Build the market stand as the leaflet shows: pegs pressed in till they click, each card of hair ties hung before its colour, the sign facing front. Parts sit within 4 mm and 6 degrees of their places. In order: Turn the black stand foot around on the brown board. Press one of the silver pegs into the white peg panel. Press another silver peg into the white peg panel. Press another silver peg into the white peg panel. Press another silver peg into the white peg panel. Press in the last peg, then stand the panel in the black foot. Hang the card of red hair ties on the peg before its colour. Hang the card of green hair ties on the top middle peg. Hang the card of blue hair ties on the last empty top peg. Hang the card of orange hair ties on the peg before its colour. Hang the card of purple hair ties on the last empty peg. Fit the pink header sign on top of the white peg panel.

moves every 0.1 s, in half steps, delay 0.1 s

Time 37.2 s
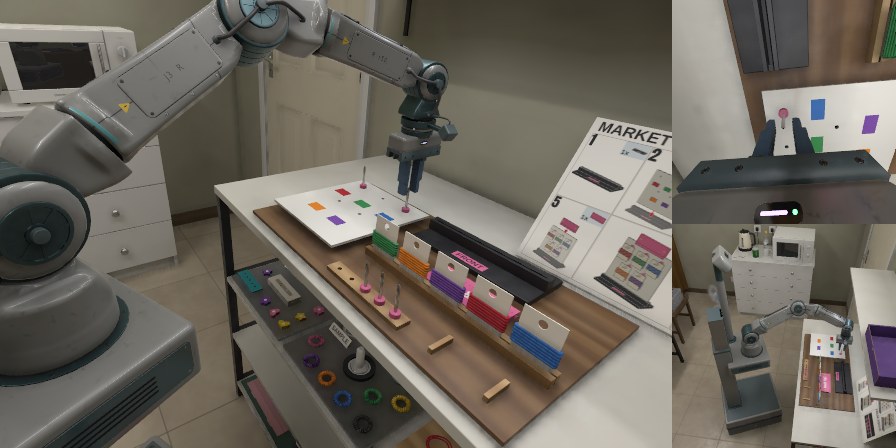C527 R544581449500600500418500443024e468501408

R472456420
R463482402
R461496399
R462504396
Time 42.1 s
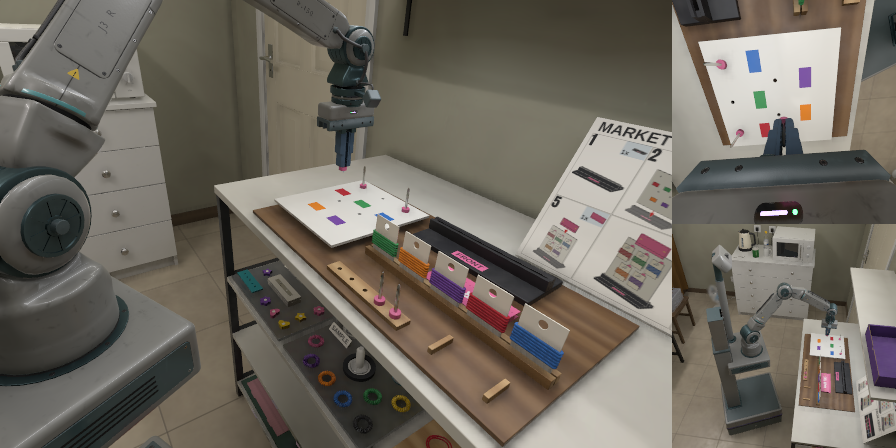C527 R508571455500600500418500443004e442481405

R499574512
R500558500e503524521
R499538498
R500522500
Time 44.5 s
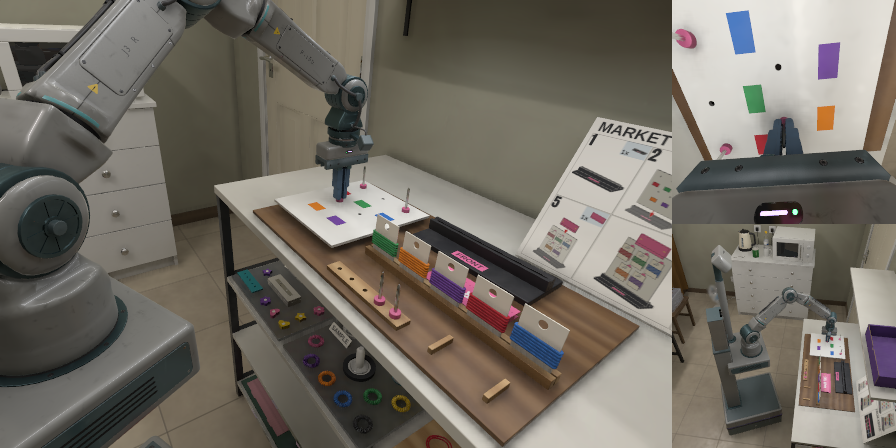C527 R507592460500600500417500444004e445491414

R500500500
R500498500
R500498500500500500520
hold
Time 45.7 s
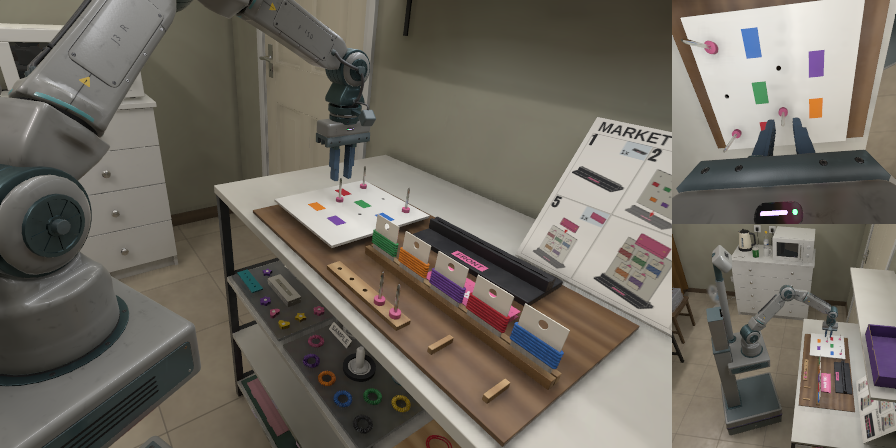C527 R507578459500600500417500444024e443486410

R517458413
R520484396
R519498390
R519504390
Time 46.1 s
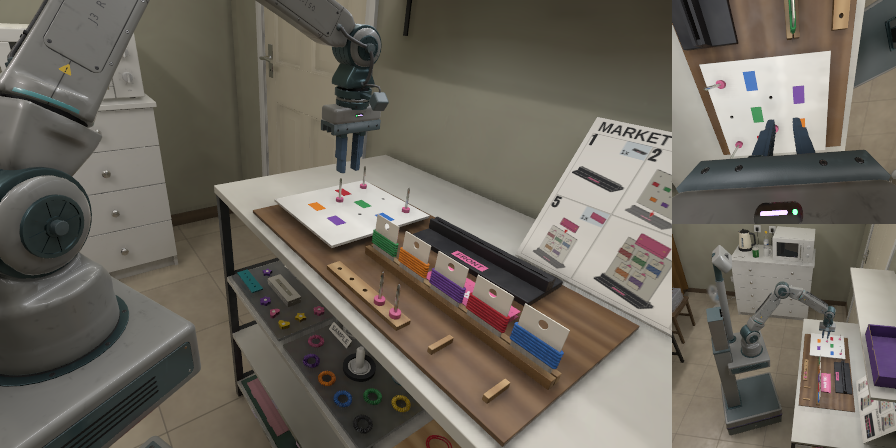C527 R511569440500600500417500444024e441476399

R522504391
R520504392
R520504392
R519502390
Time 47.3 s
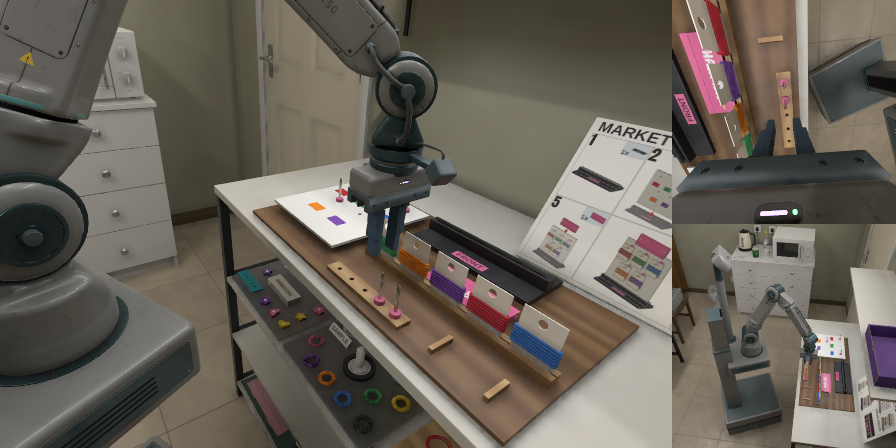C527 R522577374500600501418500443024e450465373

R501578493
R498566501
R501550502
R500526500
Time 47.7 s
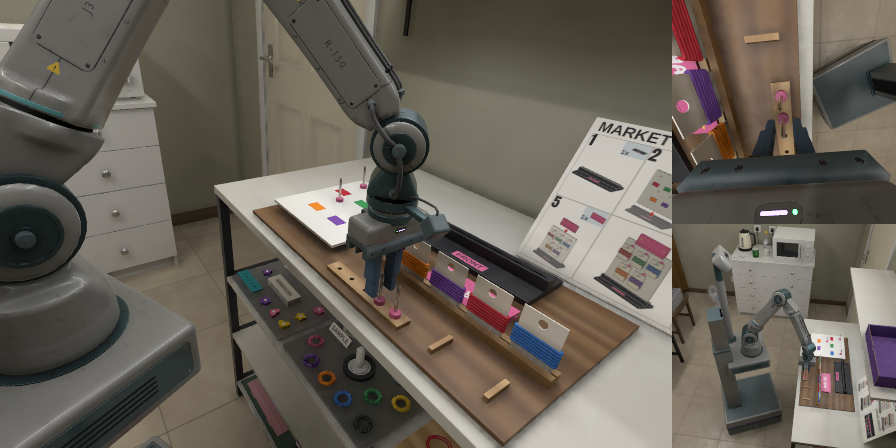C527 R522594372499600500418500443024e461472378

R500508500
hold
hold
hold
hold
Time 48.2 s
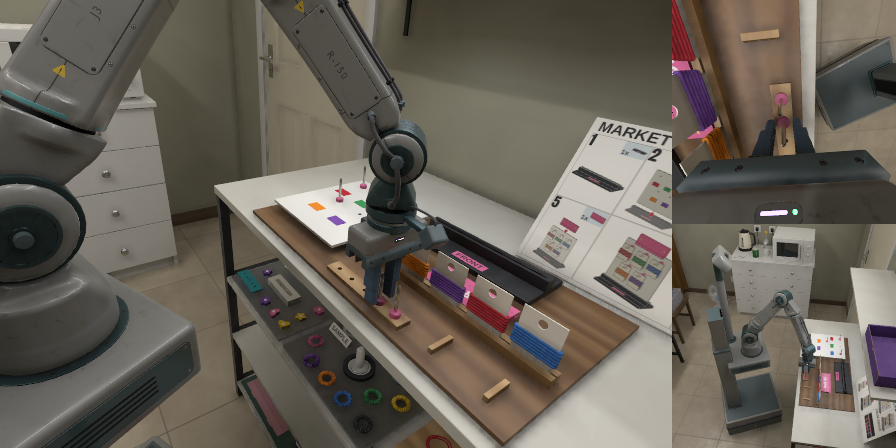C527 R522595372500600500418500443024e461472378

R500498500499500498476
hold
R498500501500500500500
hold
R500488500
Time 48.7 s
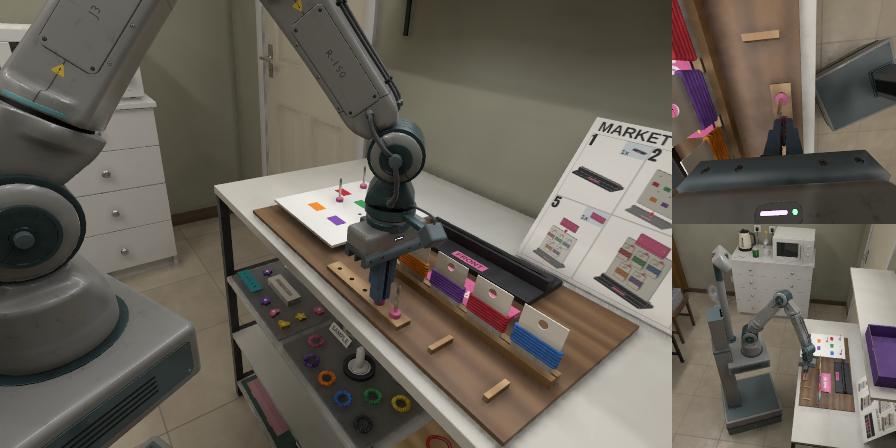C527 R522595372500600500418500443004e461472378

R500468500
R500442500
R499420498
R498408510
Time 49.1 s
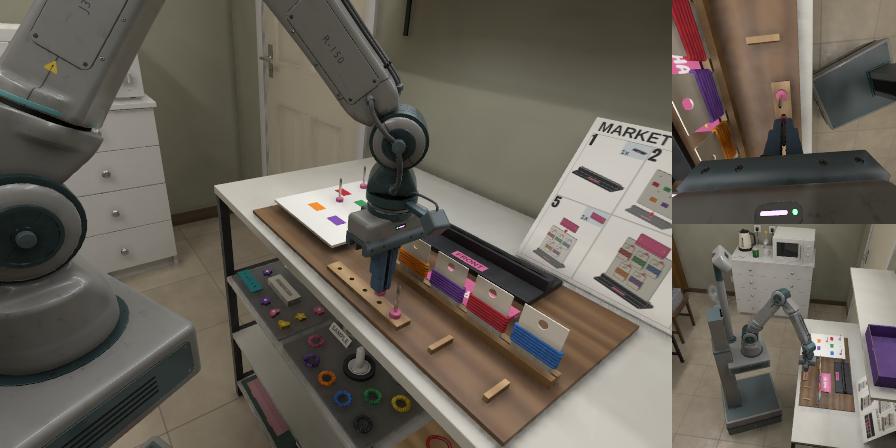C527 R522588372500600500418500443004e457469377

R498408528
R496428555
R493460581
R493486599
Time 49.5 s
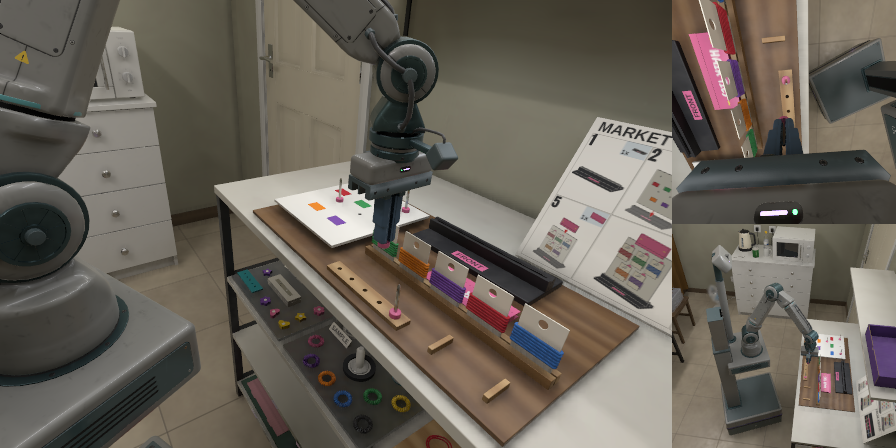C527 R522569381500600500418500443004e446464374

R494498606
R492500606
R491502605
R491502605e497526553
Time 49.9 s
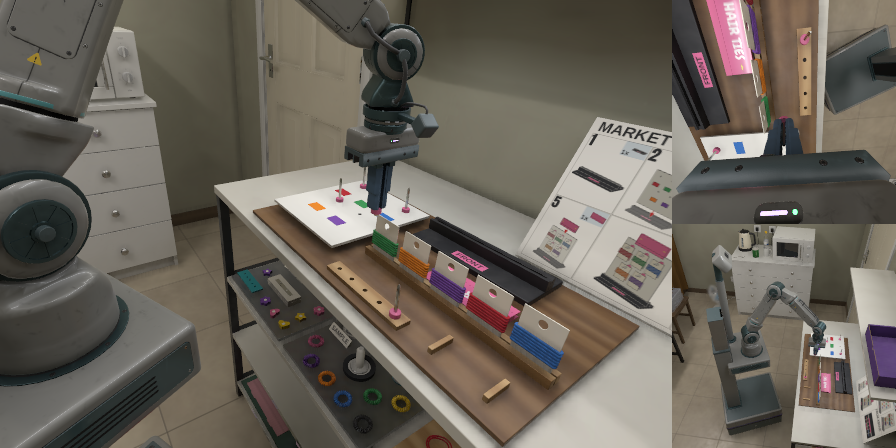C527 R521568400500600500418500443004e445466381

R492502606
R494502606
R493502604501502502500
R493510599
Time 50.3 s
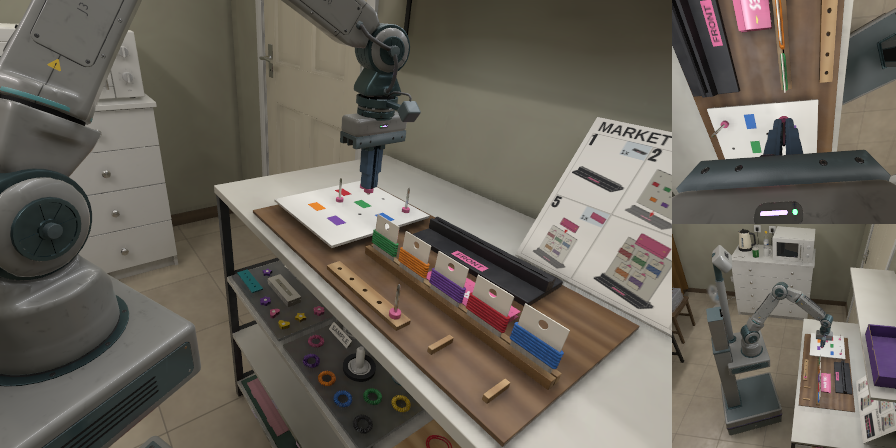C527 R519569423500600500418500443004e445472392

R494526592
R494548570
R498570537
R500572513
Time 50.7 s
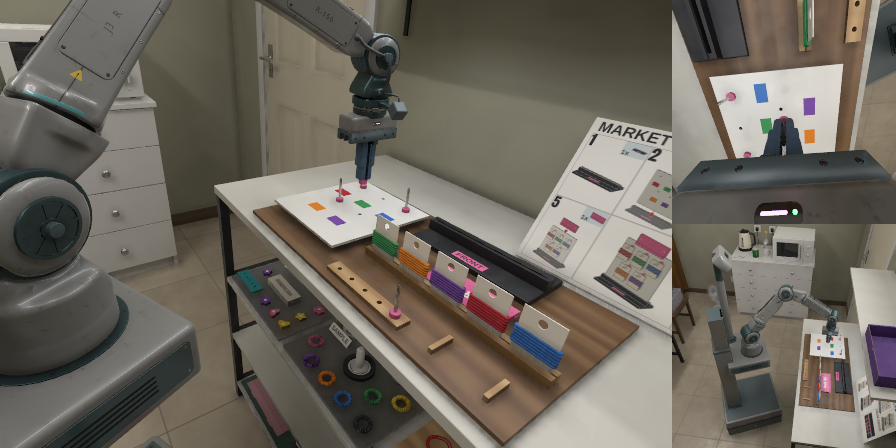C527 R518574442499600499417499444004e447481403

R501560502
R500538500
R500522500
R500510500
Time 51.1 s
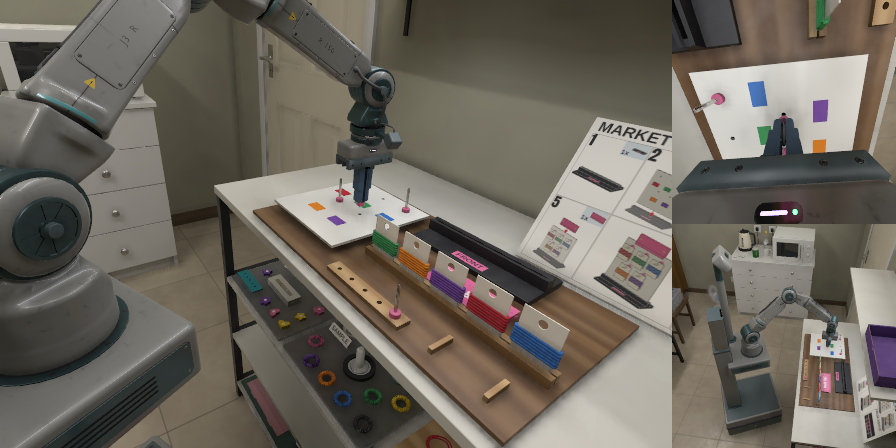C527 R518587444499600500417499444004e450486407

hold
hold
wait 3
R501506497
R501512497
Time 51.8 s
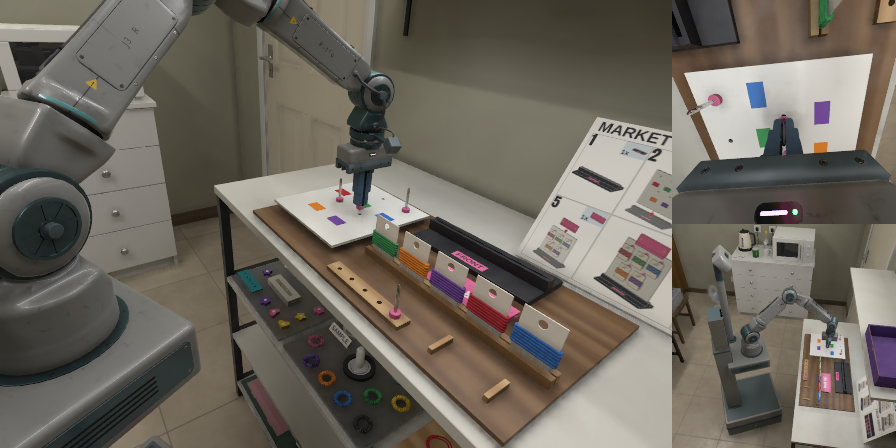C527 R518588444500600500417500444004e450486407

R501512497
R502510499
R500514500
R500518500
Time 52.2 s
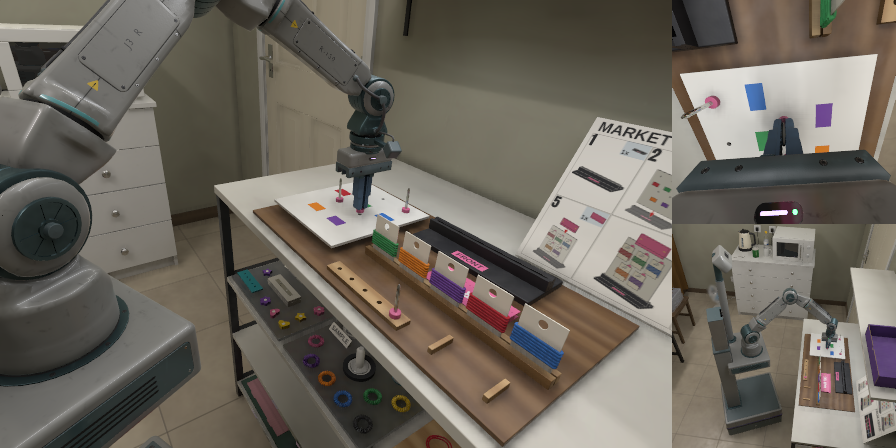C527 R518591444499600500417500444004e451487408

R500524500
R500530500
R500528500
R500528500
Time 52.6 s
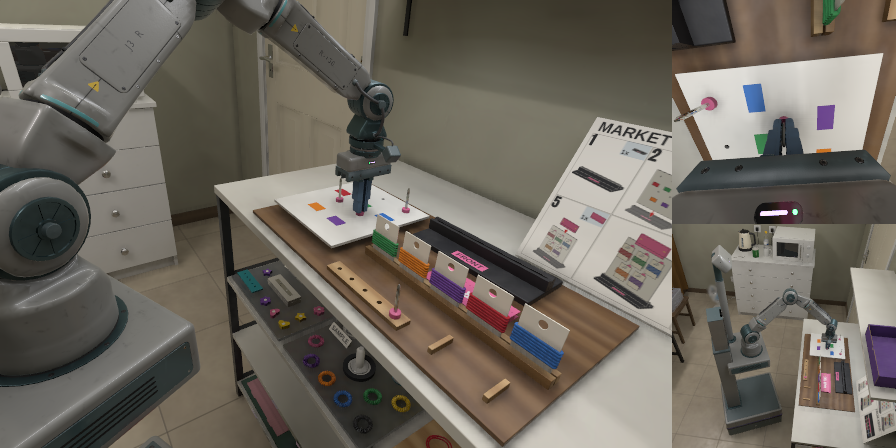C527 R518592444500600500417500444005e451488408

hold
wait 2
R500514500
R500502500
R500498500
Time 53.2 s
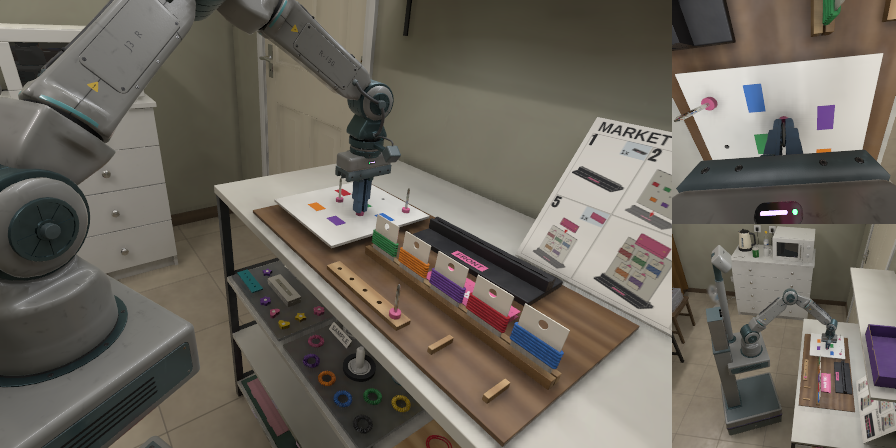C527 R518592444500600500417500444004e451488408

R500498500500500500520
hold
hold
hold
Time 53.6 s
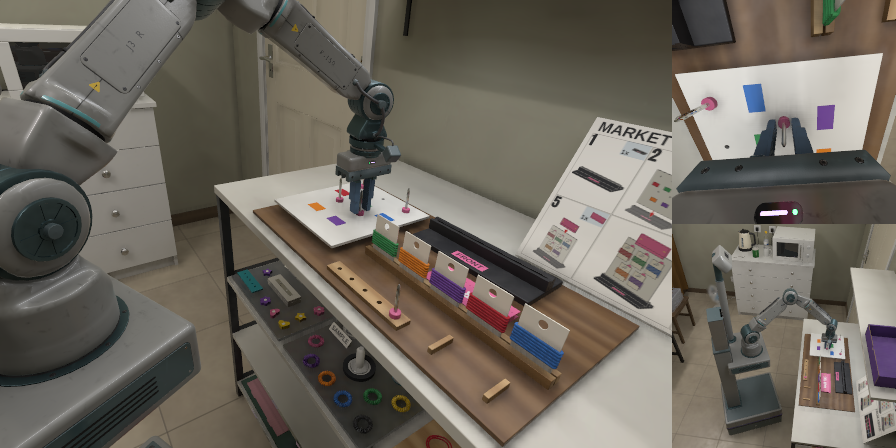C527 R518592444500600500417500444024e451488408

R500494500
R500470500
R501442497
R501418493
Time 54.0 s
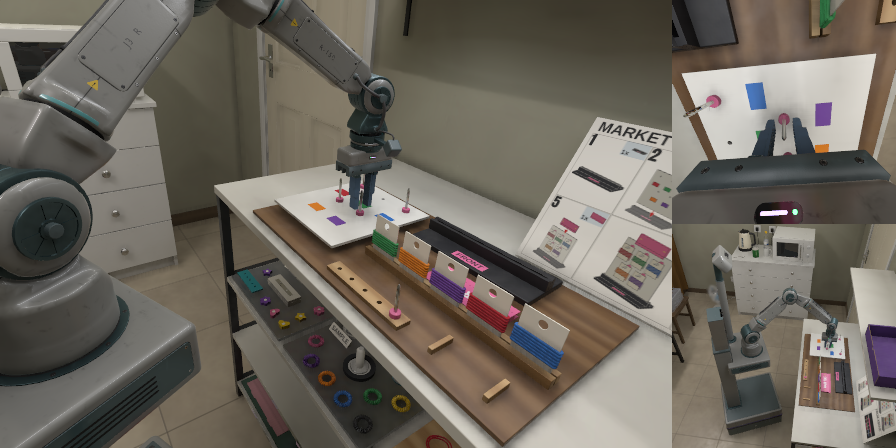C527 R518588444500600500417500444024e451487407

R501410484
R505426455
R510450426
R514476406
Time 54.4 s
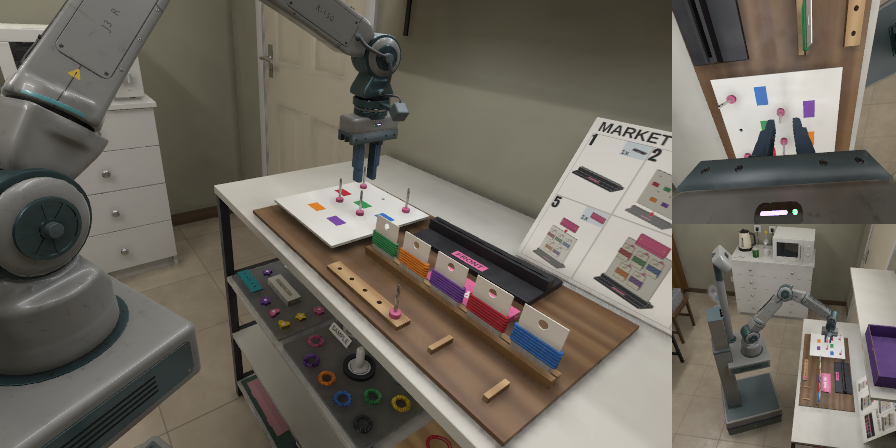C527 R519571437500600500417500444024e447479400

R513494400
R514504397
R514506397
R514504397
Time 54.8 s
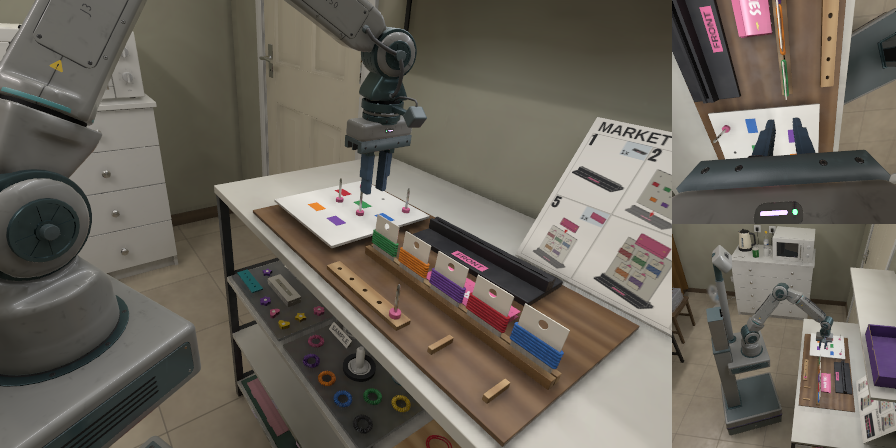C527 R522570413500600500417500444024e447470388

R514504397
R514504397499500498500
R514504397
R514502397
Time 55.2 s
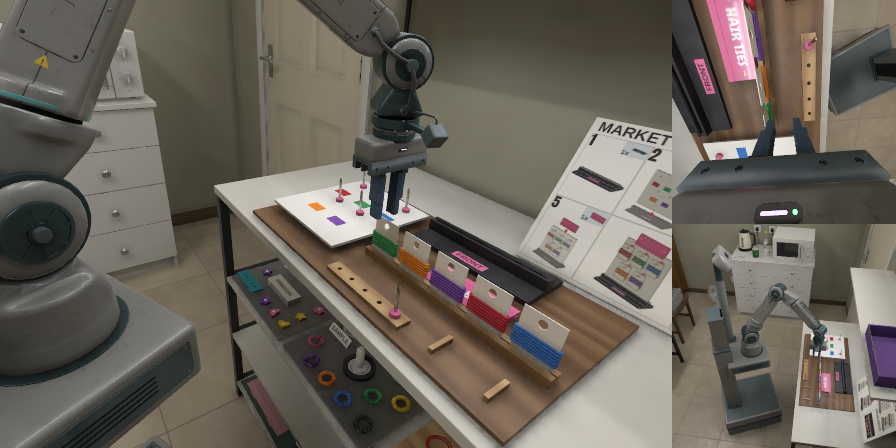C527 R524571393500600500417500444024e449467381

R514504397
R514512402
R511524410
R509548437
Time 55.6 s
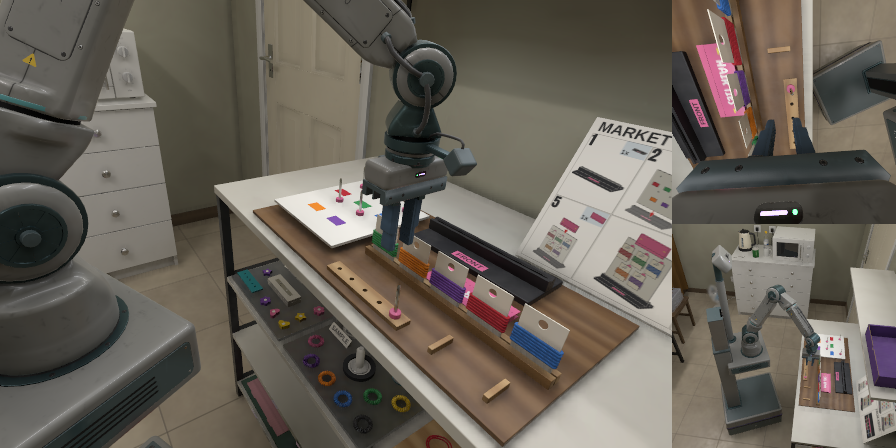C527 R527573372500600500417500444024e452466373

R504572467
R502580490
R501572497
R502558499
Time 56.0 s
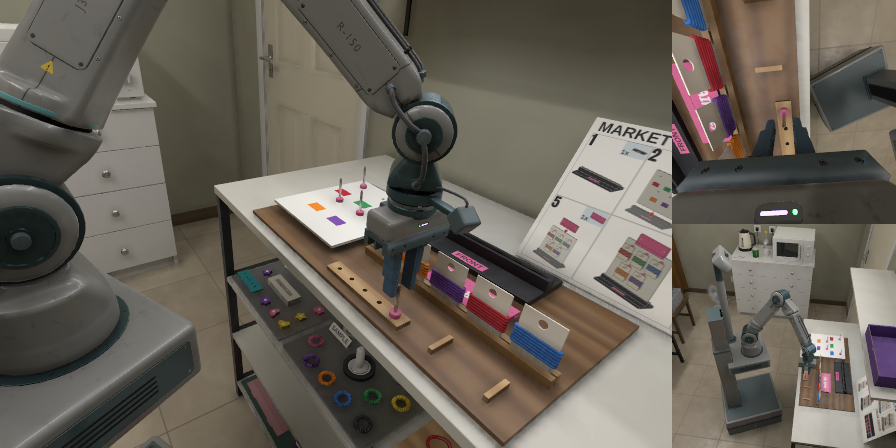C527 R528589365500600500417500444024e462471375

R500544500
R498524501
R498508501
hold
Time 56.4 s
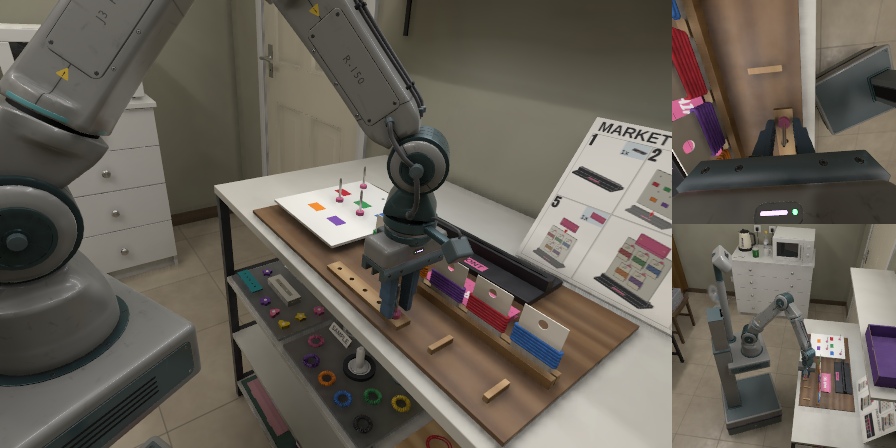C527 R527595365500600500417500444024e466474376

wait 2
R502500499500498500476
hold
R500500500500500500500
hold
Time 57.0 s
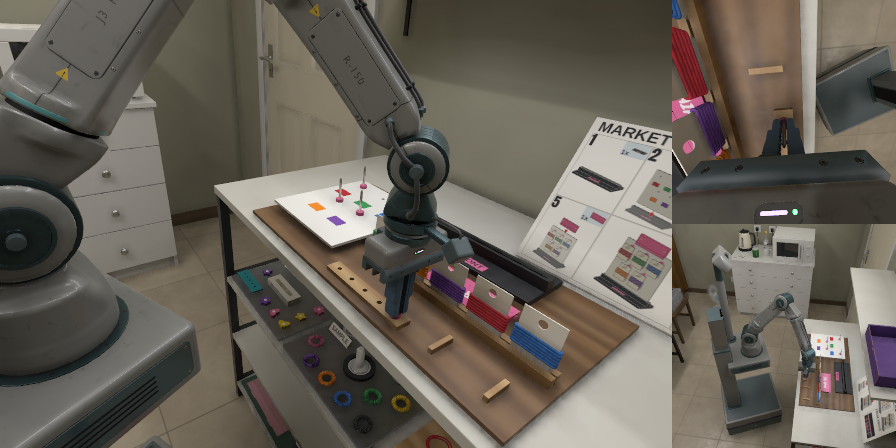C527 R528595365500600500418500443005e466474376

R500486500
R500464500
R500438500
R498416501
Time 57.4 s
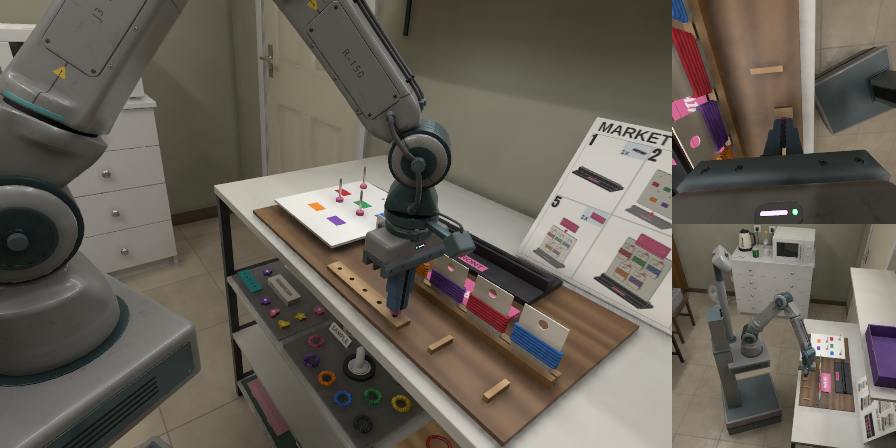C527 R528592365500600500418500443004e464472375

R500404513e448470490
R502406535
R503432565
R504464589
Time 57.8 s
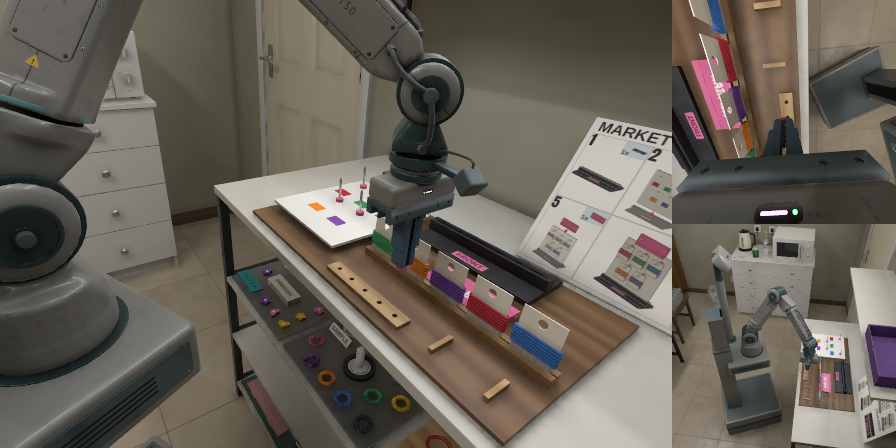C527 R528573368500600500418500443004e453466373

R503490606
R504500612
R506502611
R506502611
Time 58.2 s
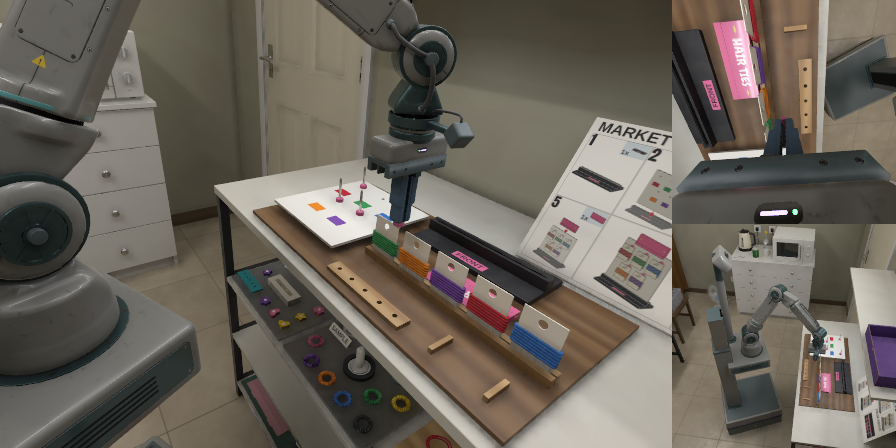C527 R529568389500600500418500443004e451468380

R505502609
R505500609
R505502609
R506502611
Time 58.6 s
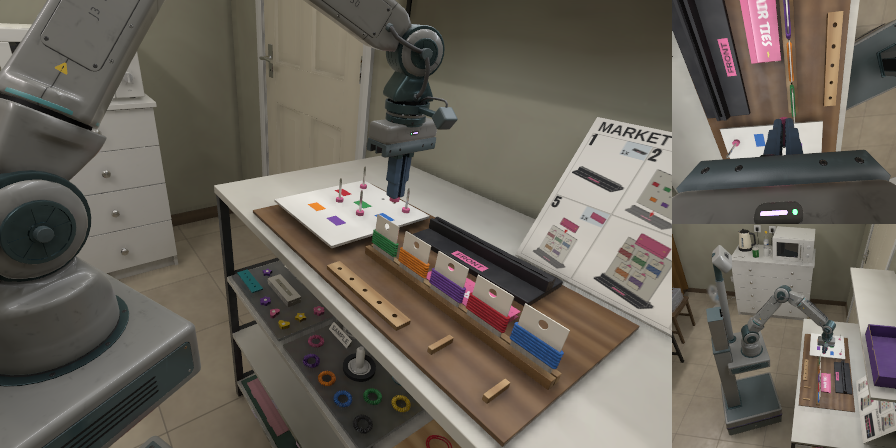C527 R530568413500600500418500443004e452474390

R506500611
R505500609
R505502609
R505502609
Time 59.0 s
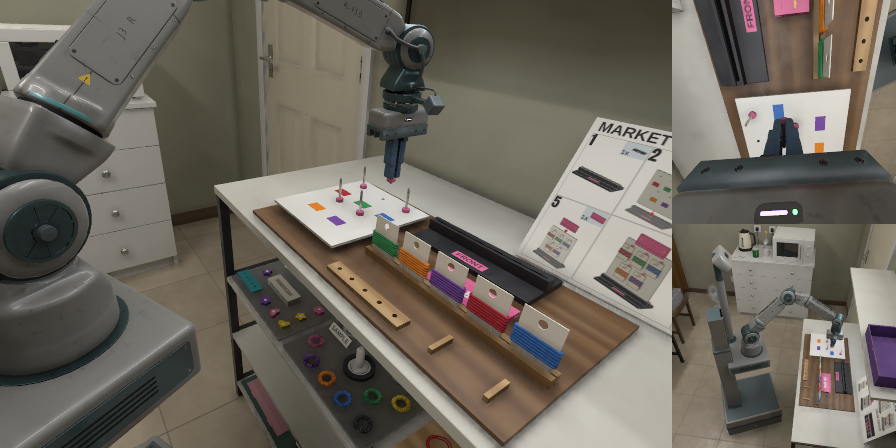C527 R532568437500600499418500443004e455483401

R506508606
R507522599
R505544578
R502570546
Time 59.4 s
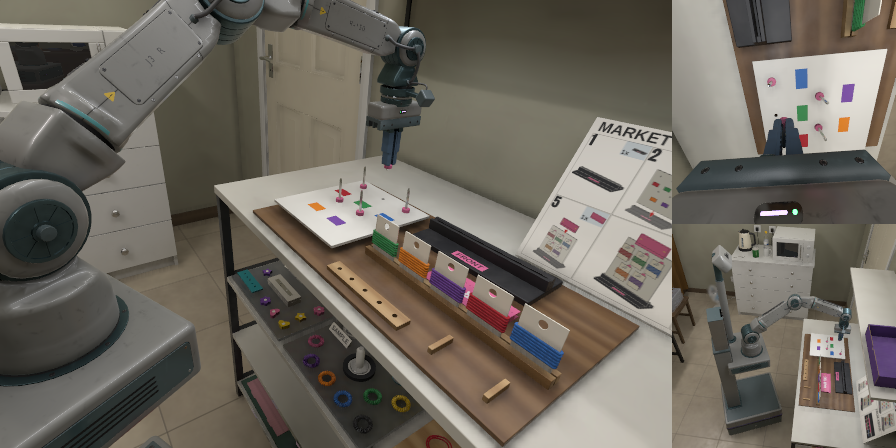C527 R533571460500600499418500443004e461498411

R502576517
R502564504
R500542500
R499524498500502500500
